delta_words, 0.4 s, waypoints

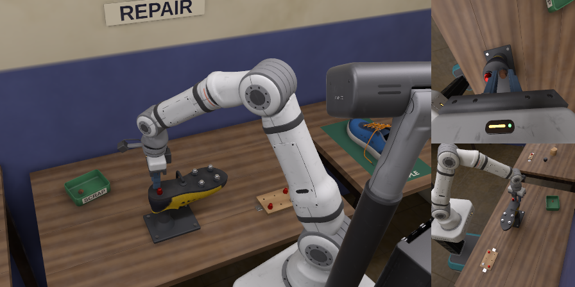R -132 863 881, -1 100 1, -28 -1 96, 23. Base. Camera 1057, 4 63 78, 100 -6 0

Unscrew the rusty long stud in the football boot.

R up 1 tipaway 0 close 23 B499500500
